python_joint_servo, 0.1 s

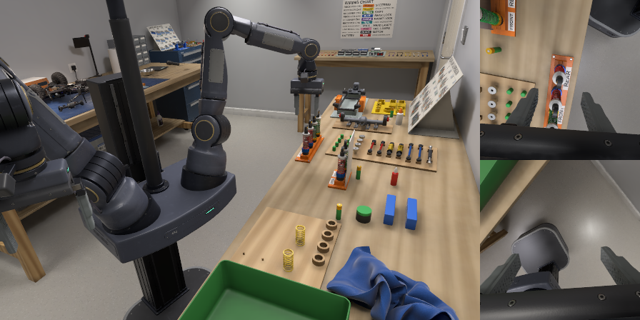R joints -26 -12 -34 100 -26 87 16, 310 -378 255, 0 1 -100, -39 -92 -1, 110. L joints 24 -5 -27 98 -14 72 -118, 231 523 194, 1 -2 -100, -93 -36 -1, 59. Torso joints 504. Base. Camera 854 -449 589, -64 62 -45, 72 69 -7
right.servo_j([-0.460, -0.203, -0.601, 1.750, -0.454, 1.514, 0.278])
right.gripper.move(0.110)
left.servo_j([0.418, -0.095, -0.475, 1.705, -0.250, 1.256, -2.057])
left.gripper.move(0.059)
torso.move(0.504)
base.move(0.000, 0.000, 0.000)

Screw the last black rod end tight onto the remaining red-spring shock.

left.servo_j([0.437, -0.114, -0.461, 1.635, -0.223, 1.341, -1.794])
left.gripper.move(0.099)
